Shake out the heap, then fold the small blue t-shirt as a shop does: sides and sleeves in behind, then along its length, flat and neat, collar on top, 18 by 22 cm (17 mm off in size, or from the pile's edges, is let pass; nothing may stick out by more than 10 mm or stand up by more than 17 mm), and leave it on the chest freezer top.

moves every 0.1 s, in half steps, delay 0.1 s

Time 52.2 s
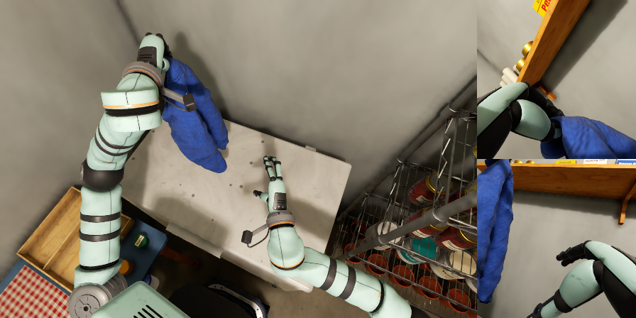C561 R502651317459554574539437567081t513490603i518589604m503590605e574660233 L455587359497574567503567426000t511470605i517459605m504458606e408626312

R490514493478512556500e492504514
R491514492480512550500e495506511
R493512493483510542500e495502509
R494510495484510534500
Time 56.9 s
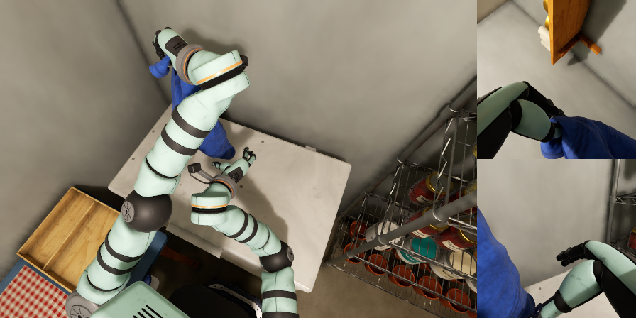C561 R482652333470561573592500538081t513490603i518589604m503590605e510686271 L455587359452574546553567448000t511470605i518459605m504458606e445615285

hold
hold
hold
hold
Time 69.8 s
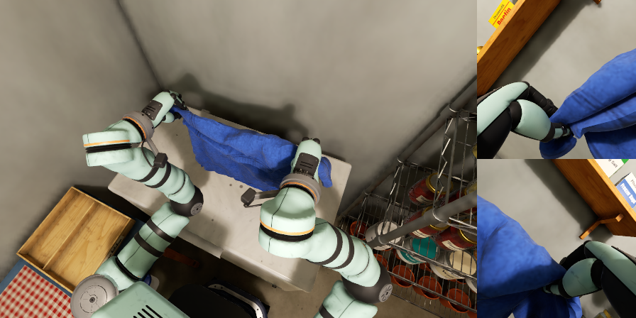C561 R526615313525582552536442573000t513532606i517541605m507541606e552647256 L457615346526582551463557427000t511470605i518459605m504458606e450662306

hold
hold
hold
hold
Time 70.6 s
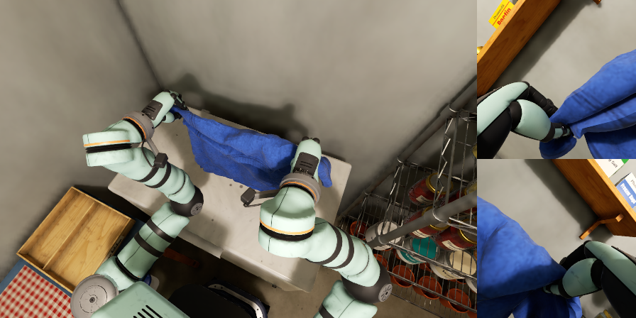C561 R526615314525582552536442573000t513532606i517541605m507541606e552647256 L457615346526582551463557427000t511470605i518459605m504458606e450662305

hold
hold
R500500503504498498500 L500498503506502497500
R505502510510496495500 L503500511510504493500
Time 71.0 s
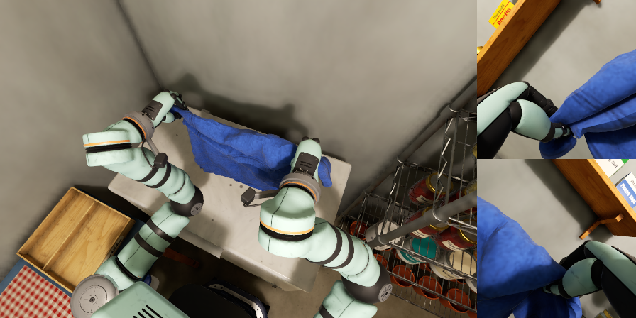C561 R526615314525581553535442573000t513532606i517541605m507541606e552647256 L457615346526582551463558427000t511470605i518459605m504458606e450662305

R509504520515496492500 L506504522514506491500
R512506528517494491500 L512508528518508490500
R515506528520492491500 L514508529519508488500
R516506526521492489500 L512506528519508488500
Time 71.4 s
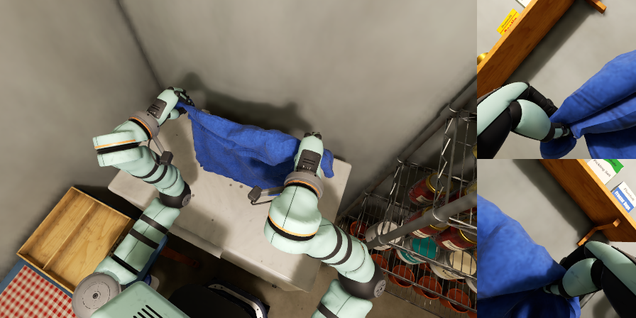C561 R528616320526574562529432568000t513532606i517541605m507541606e553655257 L460616352533573559464568436000t511470605i518459605m504458606e438670314

R515504519518494492500 L509504520517508491500
R509502511513496495500 L506502514513506493500
R504500504507498496500
R500498500
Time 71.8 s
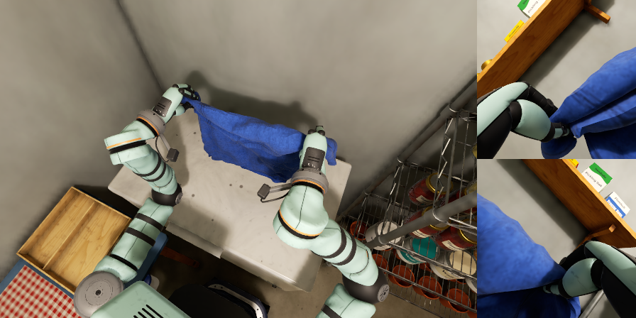C561 R531617324527565571523424560000t513532606i517541605m507541606e557662255 L462617358540564565466576445000t511470605i518459605m504458606e429678317

L500496497
hold
hold
R517412532 L518412531
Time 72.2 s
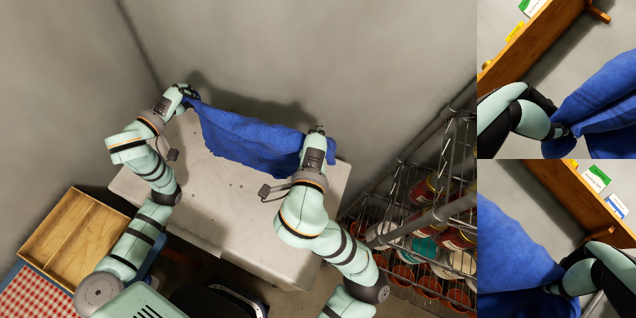C561 R531617324527564572522423560000t513532606i517541605m507541606e557662254 L462617358540564565466577446000t511470605i518459605m504458606e428679317

R533326567 L537326565
R529342554 L527342556
R512422519503500500500 L506422522
R491522483 L490522485
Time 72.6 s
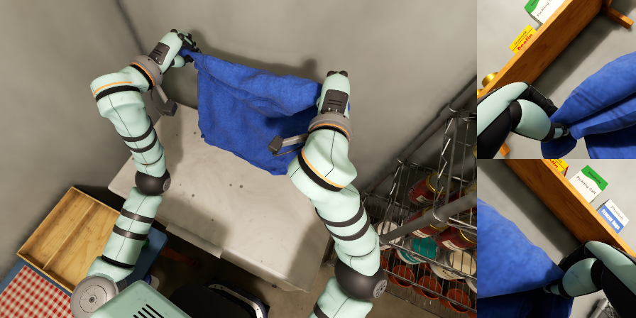C561 R537591335527565571523424561000t513532606i517541605m507541606e548641257 L468591368540565564465576445000t511470605i518459605m504458606e428651317

R474622448 L476622450
R470668433 L468668434
R479614453e538590483 L476614453
R492522485 L490522485
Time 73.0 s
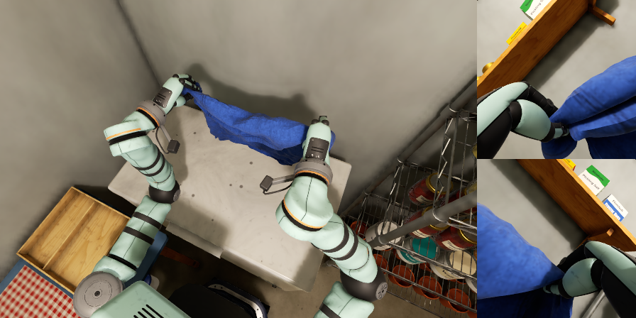C561 R532616326527563572523423559000t513532606i517541605m507541606e555659256 L463616359541564566466577446000t511470605i518459605m504458606e428674318

R512416525 L511414524
R529334560 L531334557
R527348556 L529348554
R512426522 L509426525
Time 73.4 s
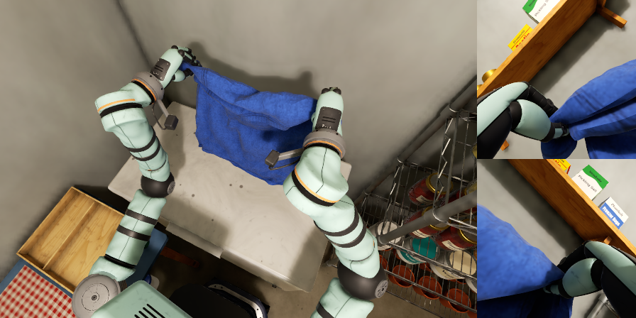C561 R536595334527565571523424561000t513532606i517541605m507541606e551647257 L467595367540565564465576445000t511470605i518459605m504458606e428659318

R494526486 L493526487
R476624450 L476622450
R470668433e563640483 L467668433
R477612451e540590480 L474612451
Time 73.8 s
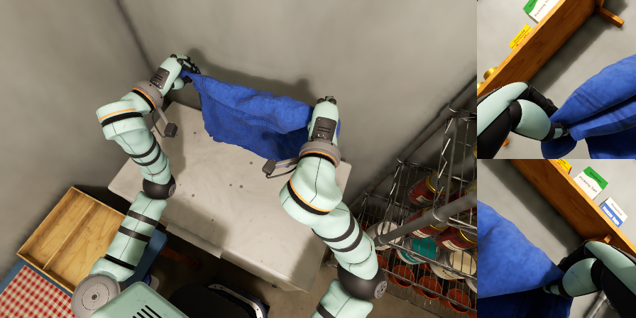C561 R533608329527564572523423559000t513532606i517541605m507541606e552651257 L464608362541564565466577446000t511470605i518459605m504458606e428664319

R491522483 L490522485
R512416525 L512416525
R529336560497500500500 L532336560
R527348556 L527348556
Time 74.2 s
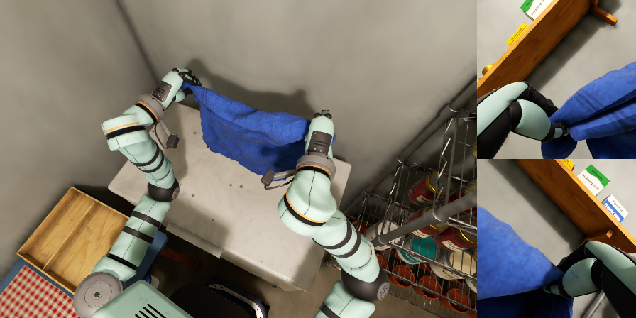C561 R534604330527564572523424560000t513532606i517541605m507541606e555656256 L465604363540565565465576446000t511470605i518459605m504458606e429670319

R513426524 L509426525
R494526486 L494526486
R476624450 L477624448
R470668433e565640481 L467668433
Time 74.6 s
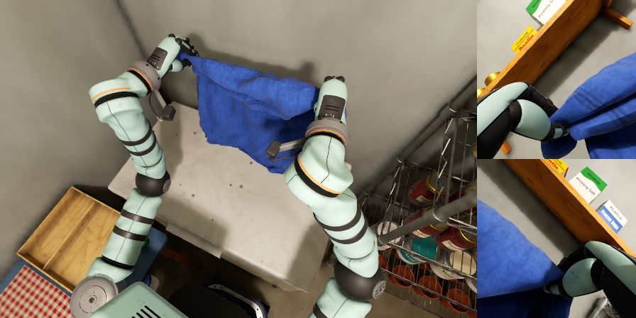C561 R535597332527564571523424560000t513532606i517541605m507541606e548643257 L466597365540564565466577446000t511470605i518459605m504458606e428654318

R477612451 L475612454
R488534478 L487534479
R493502490
hold
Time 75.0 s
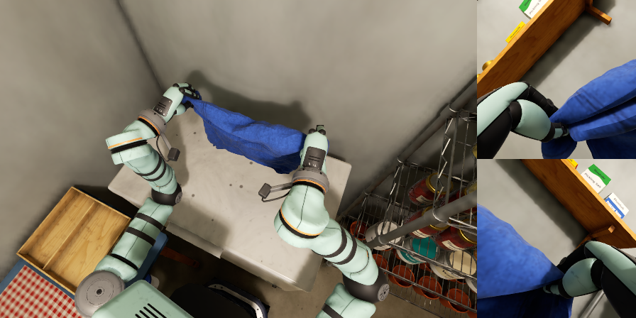C561 R531617324527564572523423560000t513532606i517541605m507541606e557662255 L462617358541564566466577446000t511470605i518459605m504458606e428679318

hold
hold
L500498497
hold
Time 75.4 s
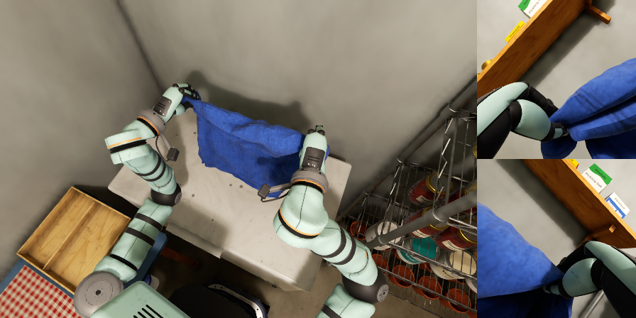C561 R531617325527564571523424560000t513532606i517541605m507541606e557662255 L462617358540564565466577446000t511470605i518459605m504458606e428679318

hold
hold
hold
hold
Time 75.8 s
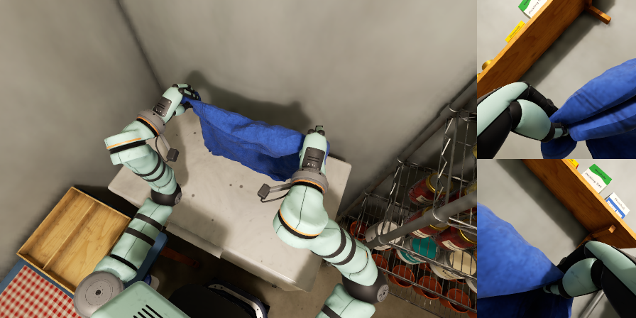C561 R531617324527564572523424560000t513532606i517541605m507541606e557662255 L462617357540564565466577446000t511470605i518459605m504458606e428679318

hold
hold
hold
hold
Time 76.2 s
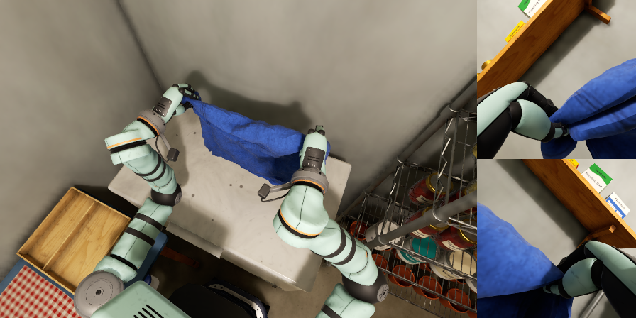C561 R531617324527564571523424560000t513532606i517541605m507541606e557662255 L462617358540564565466577446000t511470605i518459605m504458606e428679318

hold
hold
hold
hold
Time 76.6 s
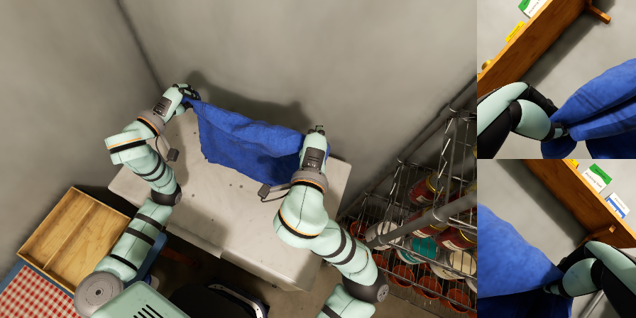C561 R531617324527564571523424560000t513532606i517541605m507541606e557662255 L462617358540564565466577446000t511470605i518459605m504458606e428679318

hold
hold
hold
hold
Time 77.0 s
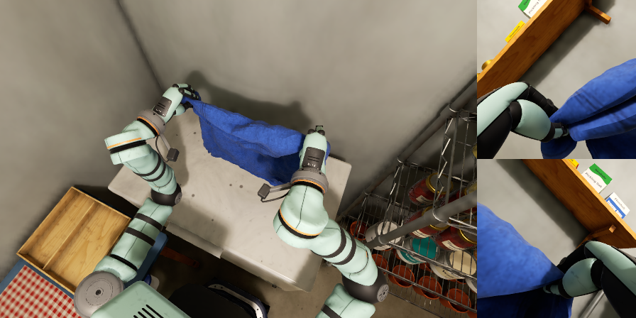C561 R531617324527564571523424560000t513532606i517541605m507541606e557662255 L462617358540564565466577446000t511470605i518459605m504458606e428679318

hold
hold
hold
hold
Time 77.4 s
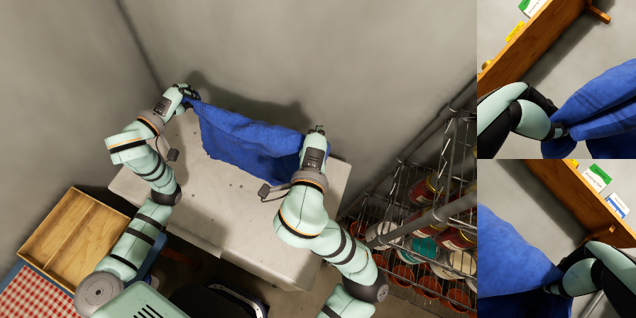C561 R531617324527564571523424560000t513532606i517541605m507541606e557662255 L462617358540564565466577446000t511470605i518459605m504458606e428679318

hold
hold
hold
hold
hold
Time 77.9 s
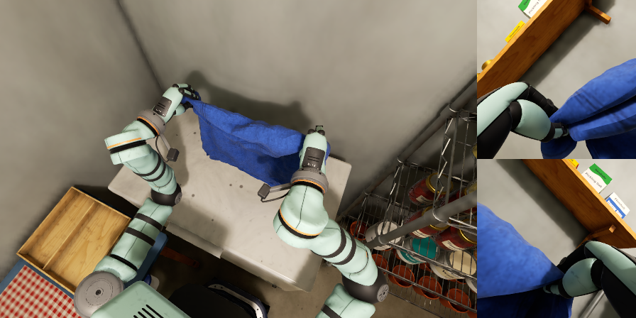C561 R531617324527564571523424560000t513532606i517541605m507541606e557662255 L462617358540564565466577446000t511470605i518459605m504458606e428679318

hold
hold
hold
R506500511 L506500511
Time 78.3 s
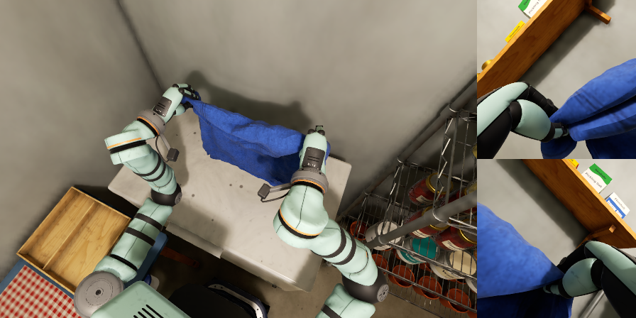C561 R531617324527564571523424560000t513532606i517541605m507541606e557662255 L462617358540564565466577446000t511470605i518459605m504458606e428679318

R514504526 L515506528
R523512543 L523512543
R529516554 L529516554
R529520557 L530520556
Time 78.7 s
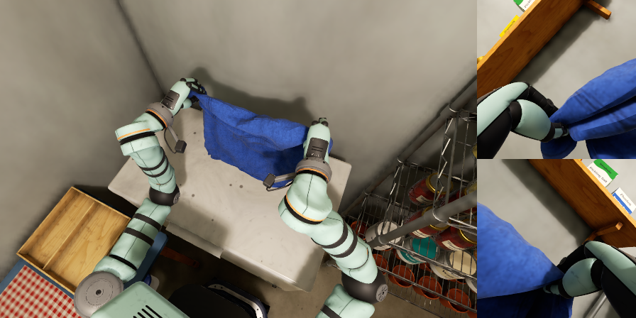C561 R535620332527565571523424560000t513532606i517541605m507541606e557663255 L466620365540565565466576445000t511470605i518459605m504458606e426680318

R529522557503500500500 L530522556
R529522554 L529522554501500499500
R527526553 L527524553
R527526553 L528526551
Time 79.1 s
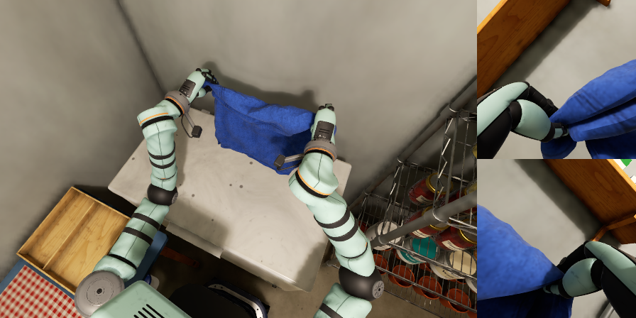C561 R542625346527564572523423560000t513532606i517541605m507541606e556665256 L473625379540565565466576445000t511470605i518459605m504458606e424681319

R528528551 L528528551
R526530549 L527530550
R524532547e492502506 L527532547
R524534547 L525534546
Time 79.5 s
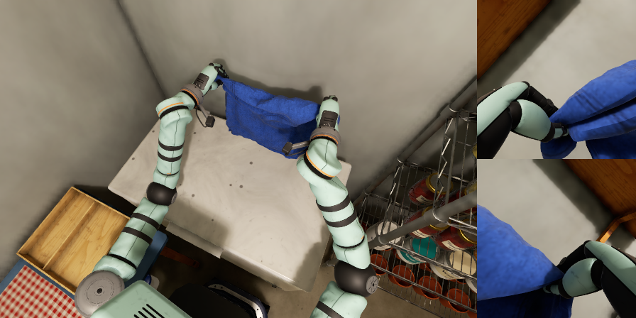C561 R547633358527564572523423560000t513532606i517541605m507541606e554667257 L479633391540564565466576445000t511470605i518459605m504458606e423681319

R525538546 L527538544
R525542546 L524542545
R523542543 L524542542
R517534532 L518534533
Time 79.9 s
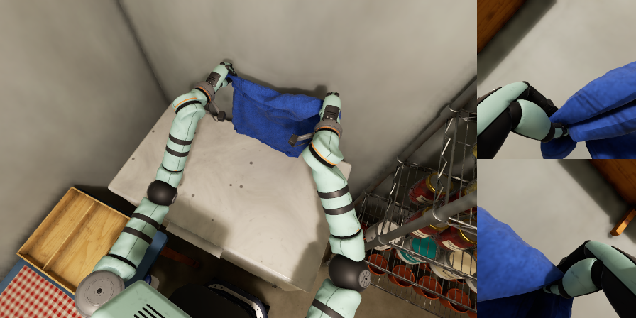C561 R553642369527564572523423560000t513532606i517541605m507541606e551667260 L484642402540564565466577446000t511470605i518459605m504458606e424681319

R511524521 L511524521
R506510508 L504510507
hold
hold
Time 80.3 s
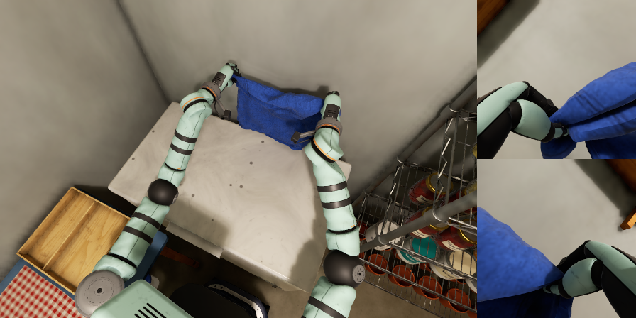C561 R555647374527564572523423560000t513532606i517541605m507541606e548668261 L487647407541564565466577446000t511470605i518459605m504458606e425680319

hold
hold
hold
hold
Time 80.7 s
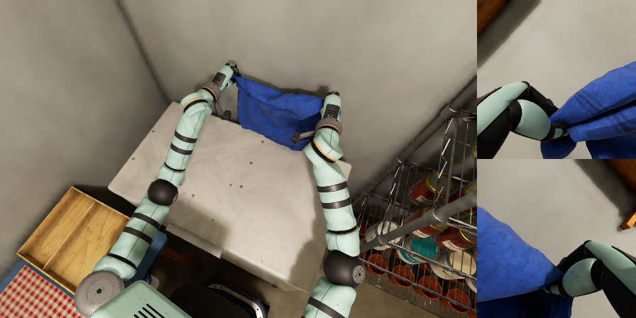C561 R555647374527564572523423560000t513532606i517541605m507541606e548668261 L487647407541564565466577446000t511470605i518459605m504458606e425680319

hold
hold
hold
hold
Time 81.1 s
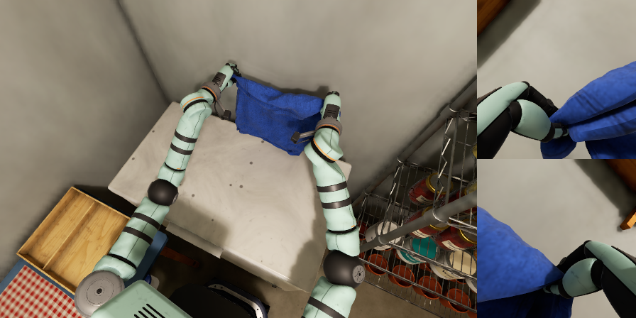C561 R555647374527564572523423560000t513532606i517541605m507541606e548668261 L487647407541564565466577446000t511470605i518459605m504458606e425680319

R497510492499500501500 L497510492499500501500
R492524485497500500500 L492524485
R488536478496500502500 L488536478496500502500
R486546471494500503500 L485544472494500503500
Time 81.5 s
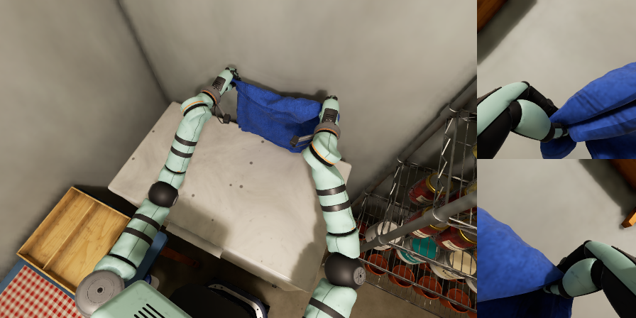C561 R554651372527565571523424561000t513532606i517541605m507541606e549671261 L486651405540565564465576445000t511470605i518459605m504458606e424684318

R483548465493500502500 L482546467494500503500
R480544462493500502500e519536477 L482544464494500503500
R479542461494500503500 L480542460493500504500
R479540458494500503500 L477540457493500504500
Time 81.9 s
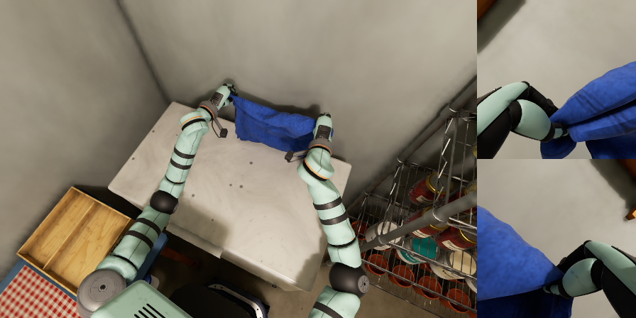C561 R551662365526569568524427564000t513532606i517541605m507541606e554680256 L482662398538569562464572441000t511470605i518459605m504458606e421695316

R477538454492500503500 L476538455495500506500
R476536453492500503500 L475536454493500504500
R475536454494500503500 L475536454493500504500
R476538455493500502500 L476536455494502503500
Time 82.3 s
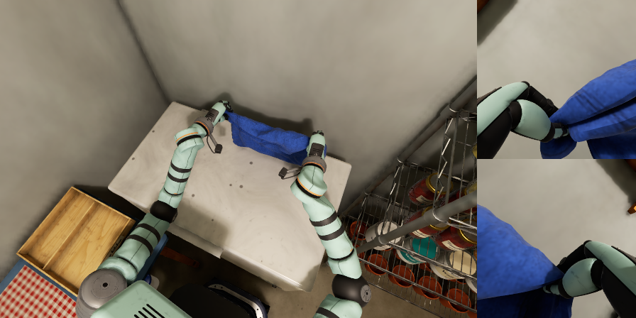C561 R546671355525572564526431568000t513532606i517541605m507541606e557689251 L477672388536573558462568438000t511470605i518459605m504458606e417706311

R479540458492500503500 L477538457493502504500
R479540458492500503500e506526479 L479540458493500504500
R479540458492500503500 L479542461493500504500
R479540458492500503500 L478542460492500506500
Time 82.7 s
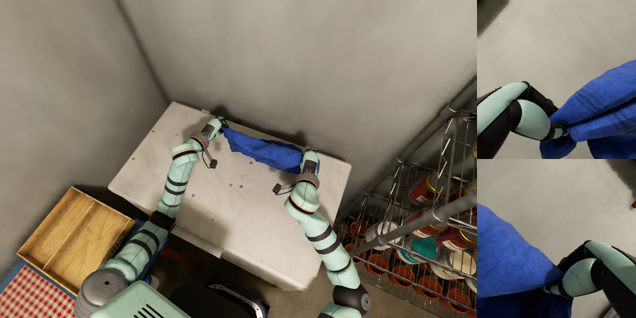C561 R541681346523576560527435571000t513532606i517541605m507541606e558696246 L473681378534576555460565435000t511470605i518459605m504458606e414716306

R479542461492500503500 L478542460492500506500
R479542461492500503500 L479542461493500504500
R480542460492500503500 L480542460493500504500
R480542460492500503500 L480540460493500504500
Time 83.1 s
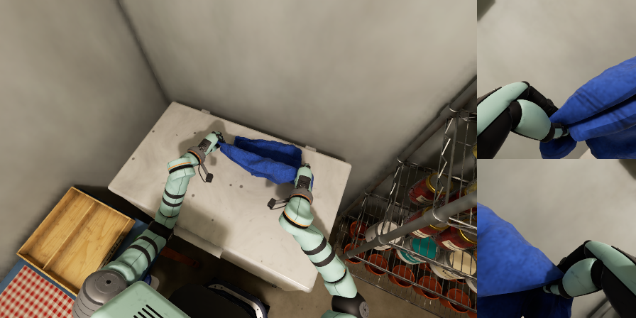C561 R537691337521580556529440575000t513532606i517541605m507541606e558704241 L468691370531580551457560432000t511470605i518459605m504458606e410724299

R478542460492500503500e499526477 L479540461493500504500
R478542460490500505500 L478542460492500506500
R479542461490500505500 L478542460492500506500
R500492503501500499500 L499496499500500500500
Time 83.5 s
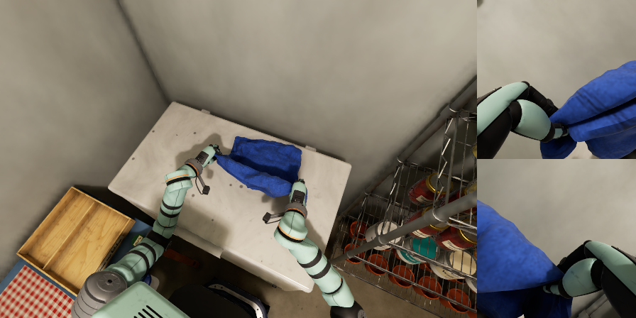C561 R533701328519584550530446579000t513532606i517541605m507541606e558710235 L465699363529583547456556429000t511470605i518459605m504458606e407730292

R508470521
hold
hold
hold
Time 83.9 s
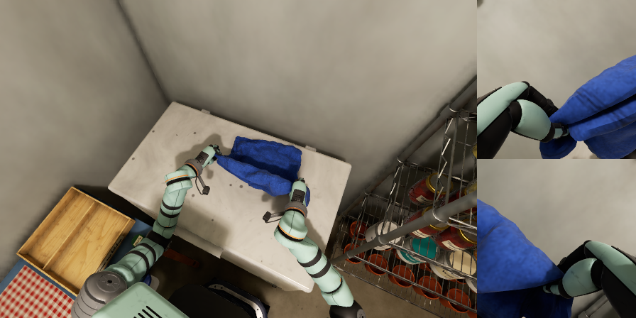C561 R534700329520583552530445578000t513532606i517541605m507541606e558710236 L465699363529583548456556430000t511470605i518459605m504458606e407730292

hold
hold
hold
hold
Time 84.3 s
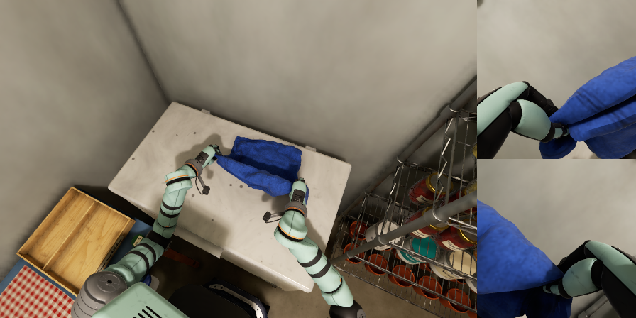C561 R534699329520583552530445578000t513532606i517541605m507541606e558710236 L465699363529583547456556430000t511470605i518459605m504458606e407730292

hold
hold
hold
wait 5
Le475490515
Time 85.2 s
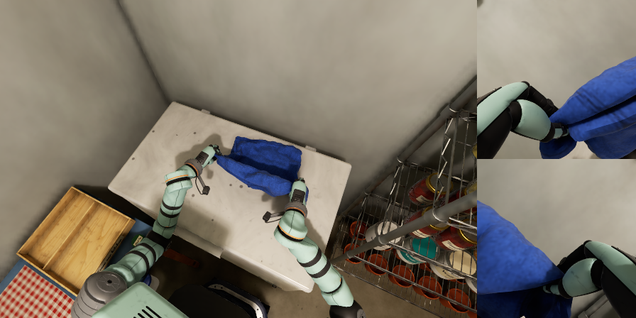C561 R534699329520583552530445578000t513532606i517541605m507541606e558710236 L465699363529583547456556429000t511470605i518459605m504458606e407730292

Le433472539
L499498499
hold
hold
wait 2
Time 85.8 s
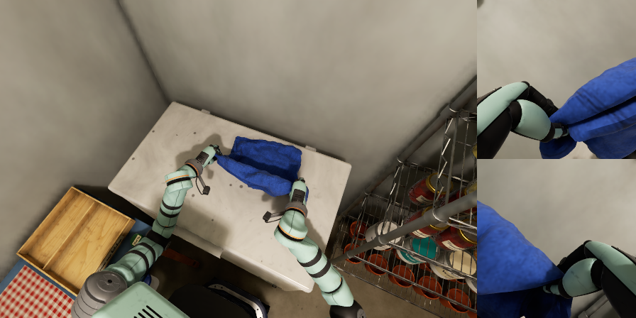C561 R534700329520583552530445578000t513532606i517541605m507541606e558710236 L465699363529583548456556430000t511470605i518459605m504458606e406730292

hold
Re527462501
Re551424498
Re552410500
R496494499e542406502
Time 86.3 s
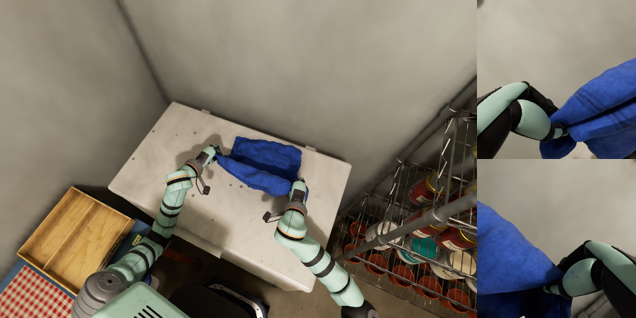C561 R534700330520583552530444578000t513532606i517541605m507541606e563702235 L465699363529583548456556430000t511470605i518459605m504458606e406730292

Re533404503
Re526404505
R499496499e516416504
Re506452503
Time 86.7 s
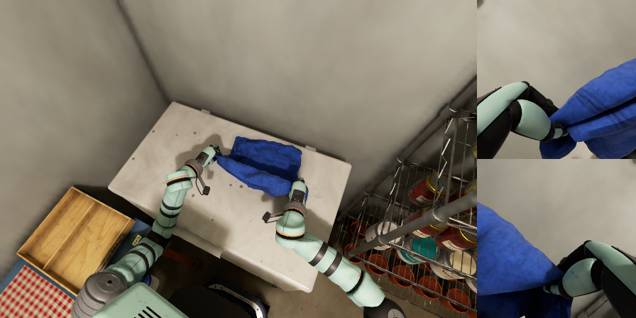C561 R533699329520583552530444577000t513532606i517541605m507541606e571682236 L465698362529583548456556430000t511470605i518459605m504458606e406730292

hold
hold
R497496497
hold
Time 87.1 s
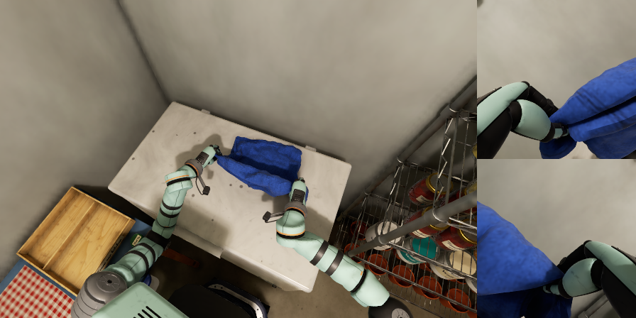C561 R534699329520583552530445578000t513532606i517541605m507541606e572676236 L465699362529583548456556430000t511470605i518459605m504458606e406730292

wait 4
R499494499 L497494500
R497482497e493528496 L497480497e500484500
R497462497501500499500e480546489 L498462496e500464494
R498448496e470540488 L497448494501500499500e497448492
